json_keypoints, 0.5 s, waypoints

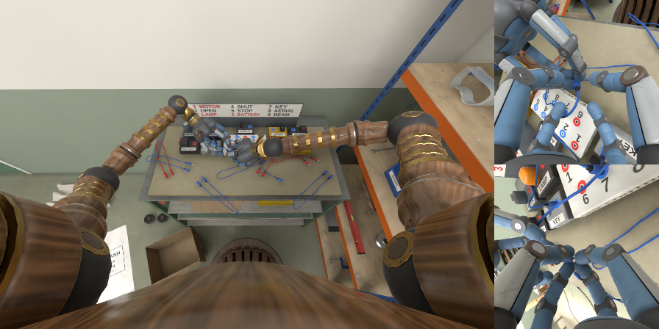R 604 72 147, 34 62 -71, -86 -11 -50, 7, tips 0 -18 178, 9 0 173, -1 8 173, -18 1 178. L 627 118 184, -30 -65 -70, -90 44 -3, 58, tips 0 39 179, 39 0 179, 0 -39 179, -39 0 179. Base. Head 0 60. Camera 105 1 919, 50 0 -87, 0 -100 0
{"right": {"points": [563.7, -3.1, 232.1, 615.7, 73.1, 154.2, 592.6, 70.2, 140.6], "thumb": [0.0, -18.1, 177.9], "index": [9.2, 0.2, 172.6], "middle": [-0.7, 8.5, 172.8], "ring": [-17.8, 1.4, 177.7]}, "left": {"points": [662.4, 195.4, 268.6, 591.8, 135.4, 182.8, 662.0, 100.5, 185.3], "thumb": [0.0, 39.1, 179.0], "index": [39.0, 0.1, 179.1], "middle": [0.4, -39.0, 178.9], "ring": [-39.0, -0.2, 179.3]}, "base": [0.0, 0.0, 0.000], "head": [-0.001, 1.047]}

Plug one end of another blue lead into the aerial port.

{"right": {"points": [563.9, -3.2, 231.8, 612.9, 72.6, 152.1, 595.8, 70.4, 142.0], "thumb": [-1.0, -11.1, 173.9], "index": [8.2, 0.5, 172.5], "middle": [-0.5, 5.5, 170.8], "ring": [-7.5, -6.9, 171.7]}, "left": {"points": [651.0, 176.2, 246.5, 581.9, 115.5, 160.0, 652.6, 81.2, 163.3], "thumb": [0.0, 39.4, 179.0], "index": [39.5, 0.0, 179.2], "middle": [0.2, -39.6, 179.4], "ring": [-39.6, -0.1, 179.2]}, "base": [0.0, 0.1, 0.000], "head": [0.001, 1.048]}
